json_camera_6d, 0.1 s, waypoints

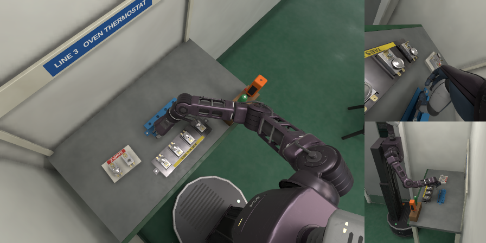R -83 40 979, -19 16 97, -69 68 -25, 10, tips 15 23 91, 15 55 92, 6 36 62, -8 34 55, -18 33 50. Base. Camera 1824, 6 -32 -95
{"arm": {"position": [-0.083, 0.040, 0.979], "rotation": [0.696, 0.718, 0.014, -0.693, 0.677, -0.248], "gripper": 0.010, "thumb": [0.015, 0.023, 0.091], "index": [0.015, 0.055, 0.092], "middle": [0.006, 0.036, 0.062], "ring": [-0.008, 0.034, 0.055], "little": [-0.018, 0.033, 0.050]}, "base": [0.000, 0.000, 0.000]}

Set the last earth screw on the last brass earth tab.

{"arm": {"position": [-0.088, 0.002, 1.008], "rotation": [0.689, 0.724, 0.036, -0.690, 0.671, -0.271], "gripper": 0.011, "thumb": [0.015, 0.023, 0.091], "index": [0.014, 0.056, 0.092], "middle": [0.006, 0.036, 0.062], "ring": [-0.008, 0.034, 0.055], "little": [-0.018, 0.033, 0.049]}, "base": [0.000, 0.000, 0.000]}
